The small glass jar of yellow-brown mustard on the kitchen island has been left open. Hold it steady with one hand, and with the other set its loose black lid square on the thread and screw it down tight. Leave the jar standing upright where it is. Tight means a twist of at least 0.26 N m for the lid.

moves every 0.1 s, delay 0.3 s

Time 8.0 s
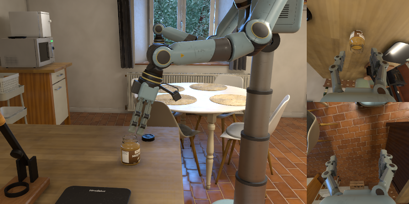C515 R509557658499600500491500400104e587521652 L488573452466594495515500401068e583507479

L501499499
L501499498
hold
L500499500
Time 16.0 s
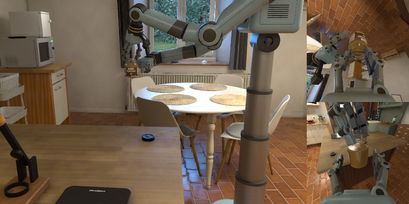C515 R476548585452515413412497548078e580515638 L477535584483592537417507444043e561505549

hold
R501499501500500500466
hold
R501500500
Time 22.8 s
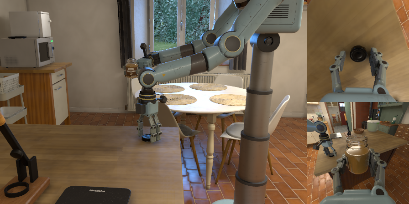C515 R475548583452516414412497548057e578514637 L497600500500600500572500431067e572515509

hold
hold
hold
hold
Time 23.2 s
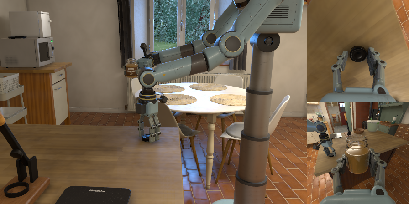C515 R475548583452516414412497548057e578514637 L497600500500600500572500431049e572515509

hold
hold
L500491501500498500500
L500481503500496500500
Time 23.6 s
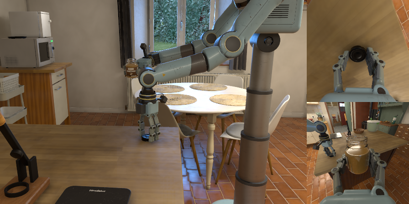C515 R475548583452516414412497548057e578514637 L497600500500600500572500431048e572515509

L498473508500491499500
L495468514501486499500
L492468521501483499500
L491471526501481498500
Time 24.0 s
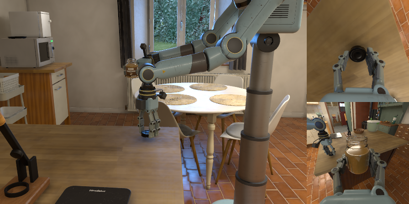C515 R475548583452516414412497548057e578514637 L497593502500600500577500436048e574517509

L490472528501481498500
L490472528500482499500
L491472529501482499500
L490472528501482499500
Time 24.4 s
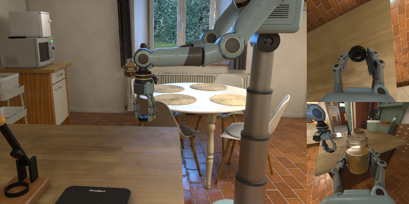C515 R475548583452516414412497548057e578514637 L493580512502600501591499460048e571516513

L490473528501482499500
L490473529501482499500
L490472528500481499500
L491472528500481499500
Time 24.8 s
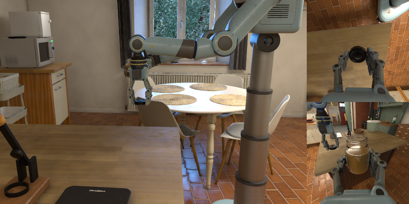C515 R475548583452516414412497548057e578514637 L488568524503600503599497486048e566513521

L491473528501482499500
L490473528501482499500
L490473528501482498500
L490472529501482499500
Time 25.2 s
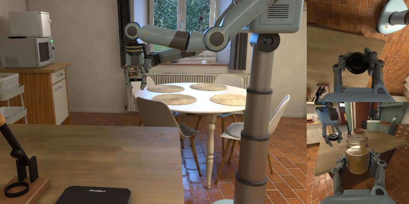C515 R475548583452516414412497548057e578514637 L484556537504600504599496514035e561508528

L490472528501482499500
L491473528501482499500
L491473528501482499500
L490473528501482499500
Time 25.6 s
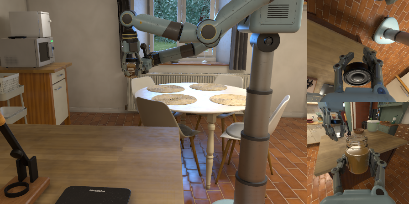C515 R475548583452516414412497548057e578514637 L479544549504600506591494541034e555500536

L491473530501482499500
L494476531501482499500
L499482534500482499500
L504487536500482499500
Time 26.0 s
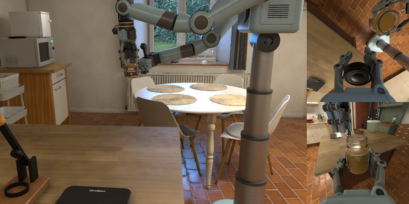C515 R475548583452516414412497548057e578514637 L475532561504600508576491564037e550491543

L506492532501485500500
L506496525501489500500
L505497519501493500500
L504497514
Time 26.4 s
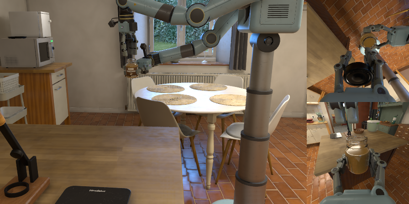C515 R475548583452516414412497548057e578514637 L475526576503599510557490582038e549486551

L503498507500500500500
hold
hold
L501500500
